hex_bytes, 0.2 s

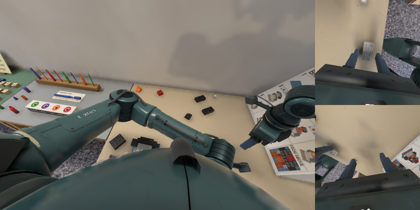R 339 410 181, 0 100 1, 77 -1 64, 70. L 180 511 84, 12 99 -5, -36 0 -93, 49. Base. Head 10 50. Camera 561, 0 76 64, 100 0 0

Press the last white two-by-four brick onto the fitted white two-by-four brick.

8008008008008008005D47F37FC8058008008008ED800800800800800
